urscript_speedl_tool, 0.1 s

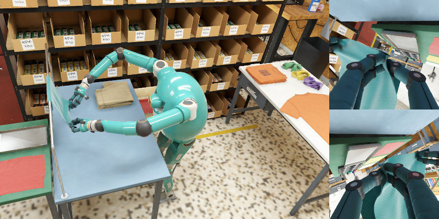R -509 1280 1459, -38 41 -83, 78 -33 -53, 0, tips 0 -4 146, 12 7 147, -12 5 147. L -457 1280 1273, -85 40 35, -23 31 -92, 0, tips 0 7 145, 12 -5 148, -12 -4 146. Base. Camera 2279, 6 65 76, 100 -10 0

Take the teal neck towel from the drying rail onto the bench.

speedl(in_tool([0.006, 0.018, -0.024, 0.01, 0.06, 0.05]), a=5) # right
rq_move(254) # right
set_thumb([0.000, 0.000, 0.000]) # right
set_index([0.000, 0.000, 0.000]) # right
set_middle([0.000, 0.000, 0.000]) # right
speedl(in_tool([0.030, -0.036, -0.059, 0.02, 0.08, -0.09]), a=5) # left
rq_move(255) # left
set_thumb([0.000, 0.000, 0.000]) # left
set_index([0.000, 0.000, 0.000]) # left
set_middle([0.000, 0.000, 0.000]) # left
set_base([0.000, 0.000, 0.00])
